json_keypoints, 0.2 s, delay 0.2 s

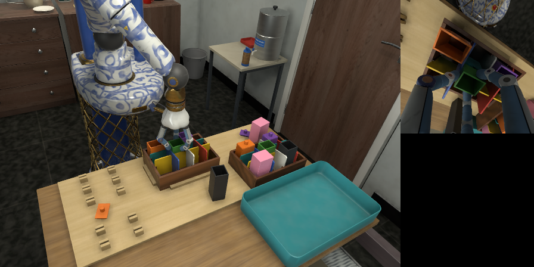R 459 77 117, 0 0 -100, -1 100 0, 37, tips 0 -24 145, 24 14 146, -24 14 146. Base. Camera 1154 -259 758, -67 42 -61, 49 87 6
{"arm": {"points": [459.7, 76.7, 237.3, 459.7, 48.3, 117.2, 459.1, 105.6, 117.4], "thumb": [0.0, -24.2, 145.4], "index": [24.2, 13.8, 146.1], "middle": [-24.1, 13.9, 145.6]}, "base": [0.0, 0.0, 0.000]}

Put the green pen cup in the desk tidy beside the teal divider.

{"arm": {"points": [459.8, 76.6, 235.7, 460.0, 46.2, 115.6, 459.3, 107.6, 115.8], "thumb": [0.0, -26.6, 145.6], "index": [25.5, 14.5, 146.1], "middle": [-25.4, 14.6, 145.8]}, "base": [-0.1, 0.1, 0.000]}
